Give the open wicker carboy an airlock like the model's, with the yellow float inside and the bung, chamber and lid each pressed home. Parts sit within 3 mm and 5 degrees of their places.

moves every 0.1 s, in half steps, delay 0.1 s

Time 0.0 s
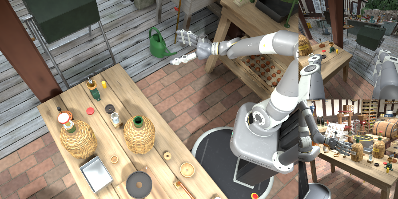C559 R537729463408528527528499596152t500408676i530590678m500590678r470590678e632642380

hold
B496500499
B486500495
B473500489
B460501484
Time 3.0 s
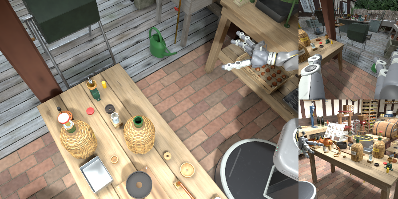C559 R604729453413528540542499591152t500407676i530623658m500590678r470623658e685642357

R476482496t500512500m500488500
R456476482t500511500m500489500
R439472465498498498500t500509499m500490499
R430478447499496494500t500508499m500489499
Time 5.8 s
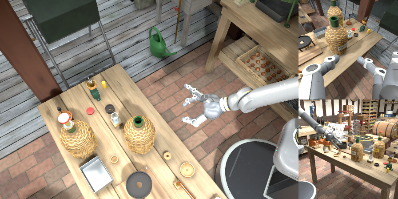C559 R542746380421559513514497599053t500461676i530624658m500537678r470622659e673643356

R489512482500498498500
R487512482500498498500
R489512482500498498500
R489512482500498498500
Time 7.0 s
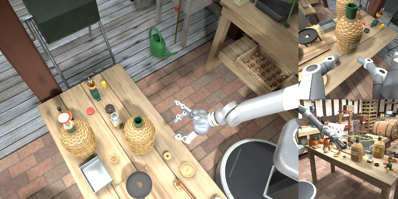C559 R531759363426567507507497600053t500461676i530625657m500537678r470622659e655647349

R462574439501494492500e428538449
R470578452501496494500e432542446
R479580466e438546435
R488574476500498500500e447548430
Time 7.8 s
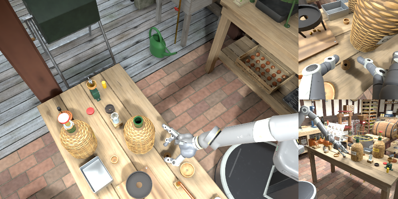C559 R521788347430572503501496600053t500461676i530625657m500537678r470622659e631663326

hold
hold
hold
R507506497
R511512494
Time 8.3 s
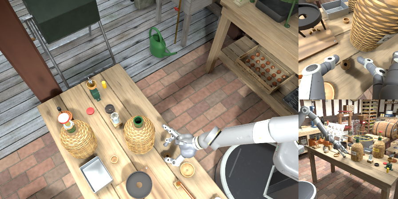C559 R522789347430572503501496600053t500461676i530625657m500537678r470622659e630663325

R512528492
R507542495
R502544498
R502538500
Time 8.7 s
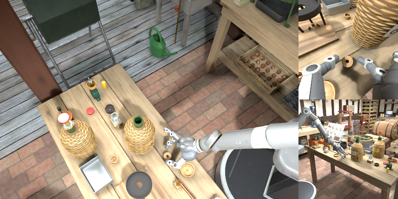C559 R524796345431572503501496600053t500461676i530625657m500537678r470622659e628667321

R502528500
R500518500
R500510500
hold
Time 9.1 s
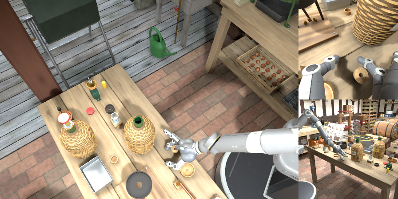C559 R524801346430572503501496600053t500461676i530625657m500537678r470622659e624672317

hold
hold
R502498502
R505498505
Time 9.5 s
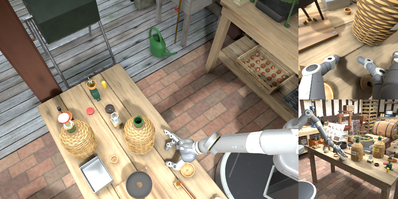C559 R524802346430572503501496600053t500461676i530625657m500537678r470622659e624672317

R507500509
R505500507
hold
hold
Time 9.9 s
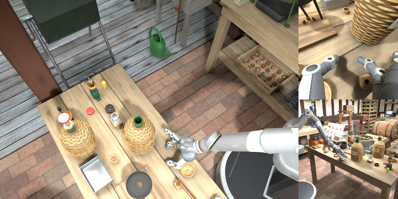C559 R525801347430572503501496600053t500461676i530625657m500537678r470622659e624672317

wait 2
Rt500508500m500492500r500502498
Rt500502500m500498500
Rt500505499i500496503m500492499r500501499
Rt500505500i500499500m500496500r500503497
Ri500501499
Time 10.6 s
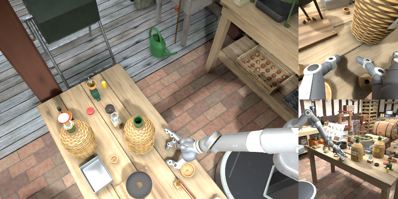C559 R525801347430572503501496600045t500464676i530624657m500533678r470621660e624672317

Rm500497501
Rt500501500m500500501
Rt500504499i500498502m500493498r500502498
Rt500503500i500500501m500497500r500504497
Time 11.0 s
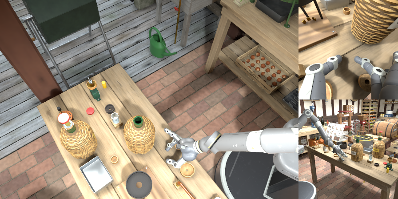C559 R525801347430572503501496600037t500469676i530625656m500529678r470621660e624672317

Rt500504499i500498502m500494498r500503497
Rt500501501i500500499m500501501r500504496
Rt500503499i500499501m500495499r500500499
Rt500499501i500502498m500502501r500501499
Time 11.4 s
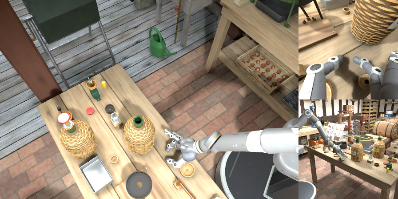C559 R525801347430572503501496600029t500472676i530621660m500525677r470624658e624672317

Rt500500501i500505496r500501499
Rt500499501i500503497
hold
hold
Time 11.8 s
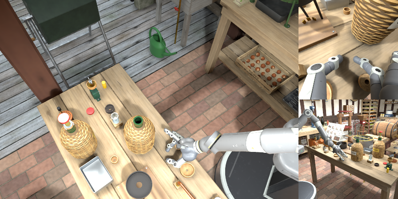C559 R525801347430572503501496600030t500472676i530624658m500525678r470624657e624672317

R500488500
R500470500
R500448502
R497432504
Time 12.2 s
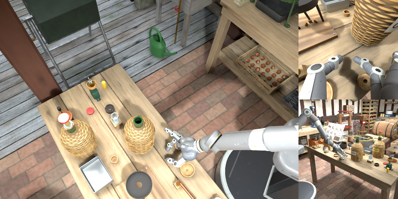C559 R525797347430572503501496600031t500472676i530625657m500526678r470624657e626670319

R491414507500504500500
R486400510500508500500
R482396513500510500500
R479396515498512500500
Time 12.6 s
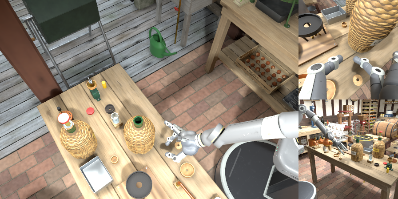C559 R523777348430572506505496600031t500472676i530625657m500526678r470624657e637659327

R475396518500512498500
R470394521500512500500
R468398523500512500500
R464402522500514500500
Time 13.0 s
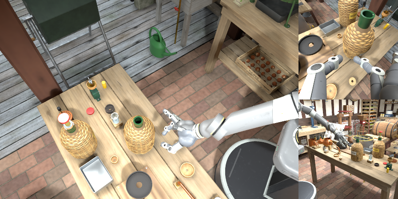C559 R517754353431572513515496599031t500472676i530625657m500526678r470624657e646651343

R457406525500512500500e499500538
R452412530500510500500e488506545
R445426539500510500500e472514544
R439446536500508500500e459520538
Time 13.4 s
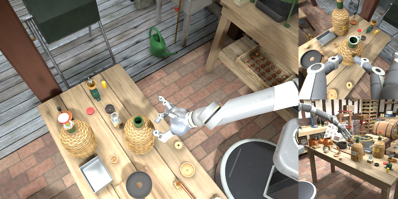C559 R507733360433572519524496597031t500472676i530625657m500526678r470624657e647650352

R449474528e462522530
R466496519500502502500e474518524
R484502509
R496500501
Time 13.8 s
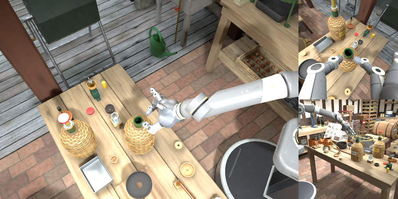C559 R497729365434572521527496596031t500472676i530625657m500526678r470624657e639655359

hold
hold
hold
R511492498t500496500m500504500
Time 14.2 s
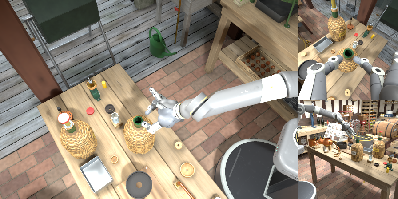C559 R497729365434572521527496596031t500472676i530625657m500526678r470624657e639655359

R525488494t500489500m500512500
R550500492
R569520490
R579544489
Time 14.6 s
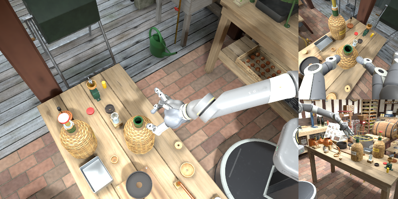C559 R505728364433571521527496596050t500463676i530625657m500536678r470624657e644652358

R577562489
R570576492
R564582493
R556582491
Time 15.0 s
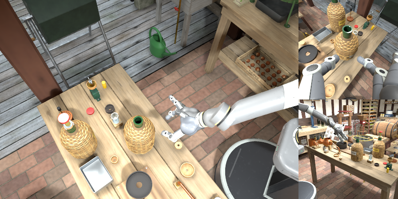C559 R521743361433571521527496596053t500461676i530625657m500538678r470624657e654647354

R548580492
R539574495500500498500
R531566497
R527562499
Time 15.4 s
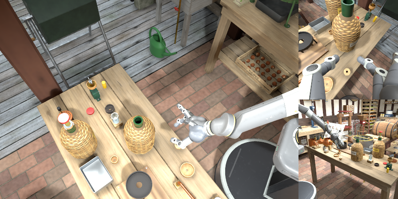C559 R531759360433572521526496596054t500461676i530625657m500538678r470624657e654647350

R527566499e473510503
R525574498e462516520
R520578499e453522526
R515582496e445528527
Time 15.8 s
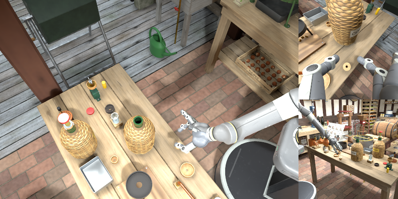C559 R537775360434572521527496596054t500461676i530625657m500538678r470624657e648650351

R511582496
R504562499
R502538500
R502516500
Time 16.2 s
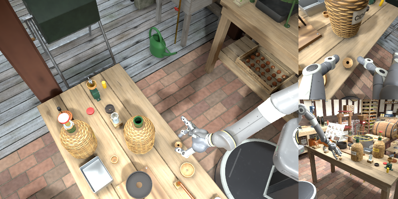C559 R539790359434572521527496596054t500461676i530625657m500538678r470624657e636656356

hold
R500500500
R500500500
R500502500
R502510502
R504522503
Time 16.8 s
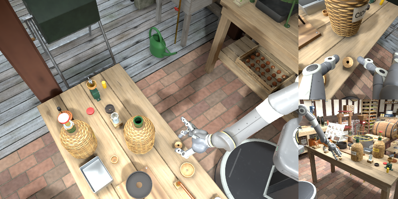C559 R539792359434572521527496596054t500461676i530625657m500538678r470624657e634658357

R502532502
R500538502
R500534500
R500524500
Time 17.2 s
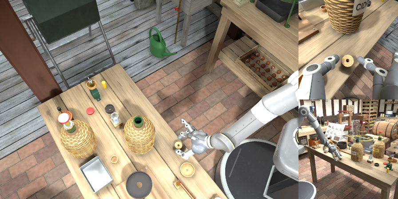C559 R539798359434572521527496596054t500461676i530625657m500538678r470624657e629661359

R500510500
hold
hold
R502498498t500505500m500496500
Rt500511500m500488500
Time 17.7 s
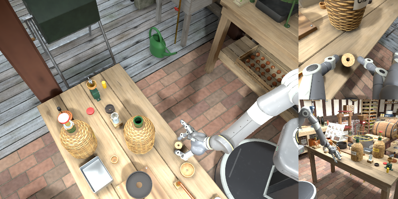C559 R539802359434572521527496596054t500461676i530625657m500538678r470624657e626664360

R502500500t500504499i500499501m500495499r500499501
Rt500503500i500500501m500498500r500501500
Rt500501500m500499500
Rt500506499i500498502m500492499r500498502
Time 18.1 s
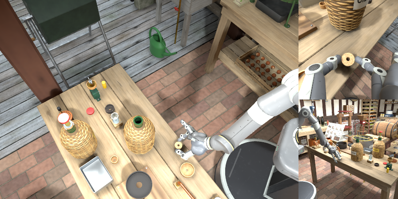C559 R539802359434572521527496596040t500467676i530625657m500531678r470624657e626663360

Rt500504500i500499500m500498500r500499501
Rt500502500m500498500
R500498500t500506498i500499500m500493498r500497503
R500486500t500510497i500497502m500485495r500493506
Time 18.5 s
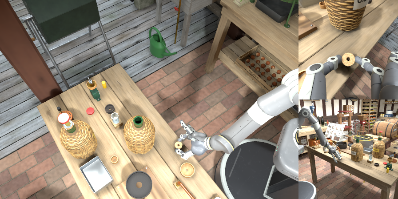C559 R539802359434572521527496596036t500469676i530621660m500529678r470624657e626663360

R500470500t500511496i500495504m500483494r500493506
R500450500500502500500t500511497i500495504m500483495r500492506
R496430499500504500500i500496503r500492506
R490410500500506500500i500497502r500492506
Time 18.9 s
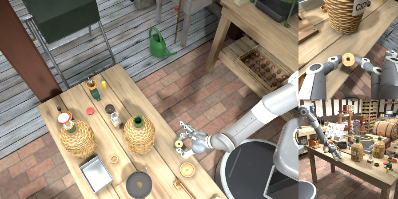C559 R539795359434572522527496596033t500471675i530612668m500527677r470617664e631659358

R486398500500508500500r500492505
R484402499500508498500i500498501r500492505
R482412499500508498500i500498501
R480416501500508500500i500497502r500494503e541482499
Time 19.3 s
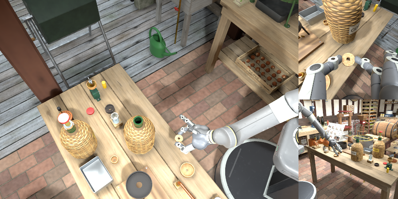C559 R537774359435572525532496595033t500471675i530609670m500527677r470607671e646650350

R477414502500508500500i500496502r500495503e534486512
R475412502500508500500e529490511
R470408499500508500500r500496502
R462402499500510500500i500496502r500498501
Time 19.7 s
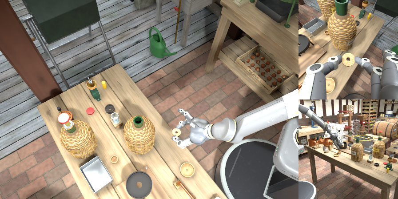C559 R532755359436572529538497593033t500471675i530604672m500527677r470601674e654647351

R453402504500510498500i500495502
R444408505500510498500i500495502r500498500
R430422508500510500500i500496502
R415442512500508502500i500496502r500498501
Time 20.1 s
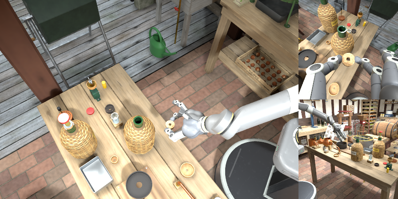C559 R522734360439572533545496589033t500471675i530599674m500527677r470598675e654647352

R408474517500506502500r500498501
R413502522502506502500
R434514517502504502500
R460514509
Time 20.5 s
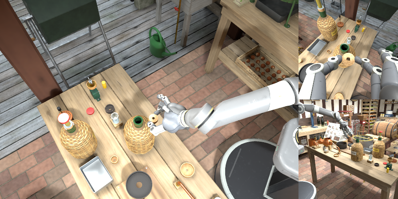C559 R503727364442572537550496587033t500471675i530595676m500527677r470596676e638655354

R485506506500502502500
hold
R500500500
hold
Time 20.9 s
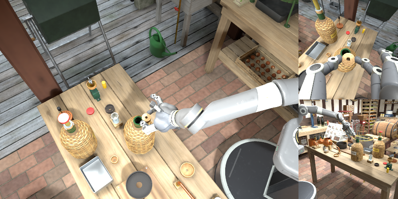C559 R497728365442572537551496586033t500471675i530595676m500527677r470595676e633658355

hold
R491500505
R479500506
R463504512
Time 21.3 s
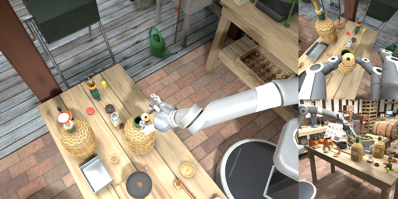C559 R496728366442572538551496586033t500471675i530595676m500527677r470595676e632659355

R455506513
R466510510
R483516505
R493516503
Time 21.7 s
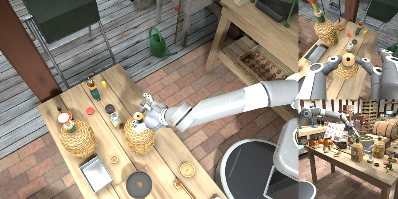C559 R488730368442572537551496586033t500471675i530595676m500527677r470595676e625664356

R498518500
R500522500
R502522500
R502522500
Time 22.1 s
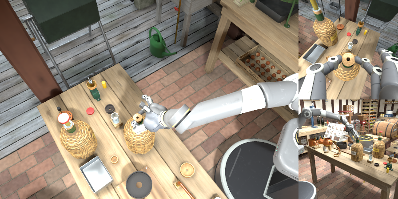C559 R487735368442572538551496586033t500471675i530595676m500527677r470595676e624665356

R500520500
R500512500
hold
hold
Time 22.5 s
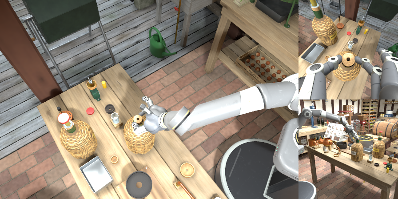C559 R488738368442572538551496586033t500471675i530595676m500527677r470595676e623666356

Rt500508498m500487496
Rt500503499m500496499
Rt500499500m500501500
Rt500498500m500502500
Rt500497500m500503500
Rt500496500m500504500
Rt500491500i500514492m500508500r500514492
Ri500519489m500506500r500519489
R500498500i500520488r500520488
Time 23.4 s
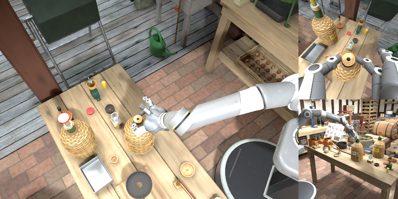C559 R488738368442572537551496586044t500466676i530597675m500533678r470597675e623666356

Ri500517488r500517488
Ri500511491r500511491
Ri500507494r500507494
R500498500i500504497r500504497
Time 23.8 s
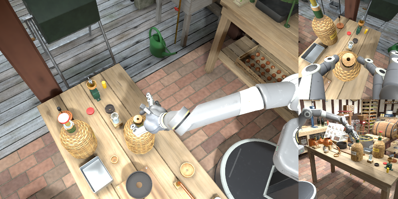C559 R488738368442572538551496586053t500460676i530620661m500537678r470620660e623666356

R500488500
R502478502i500501499r500501499
R506474511
R511474520
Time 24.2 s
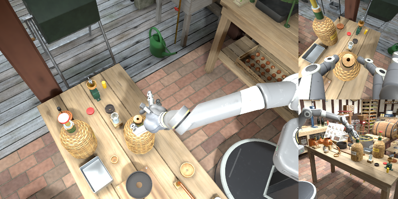C559 R488736368442572538551496586054t500460676i530624657m500537678r470625657e624665356

R517482529r500504496
R521492534r500505496
R517500529
R511508518r500503497
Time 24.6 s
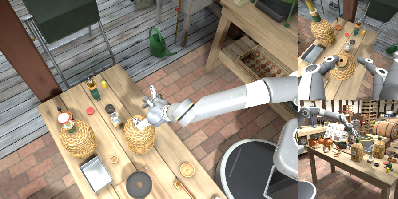C559 R491732374441572537551497586054t500460676i530624657m500537678r470622659e628662359

R505514507
R502518502
R502526502m500500501
R500536502t500500501
